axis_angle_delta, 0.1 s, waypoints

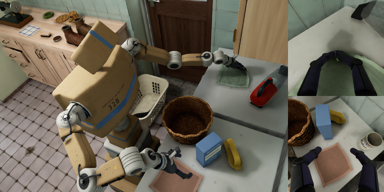R 530 -190 201, 40 47 -79, 77 -64 0, 78, tips 0 -48 146, 0 47 147. L 601 655 41, 56 51 -65, 67 -74 0, 1, tips 0 7 147, 0 -10 148. Camera 727 -561 1139, -43 52 -74, 87 46 -18

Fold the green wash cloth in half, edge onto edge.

right position: 0.0 -0.1 0.0; rotation: -0.30 0.77 0.57 0.3; gripper: 7.9; thumb: 0.0 -0.1 0.0; index: 0.0 0.0 0.0
left position: 0.5 0.9 -0.7; rotation: 0.74 -0.67 0.01 0.2; gripper: 0.0; thumb: 0.0 -2.5 -1.4; index: 0.0 3.6 -2.2
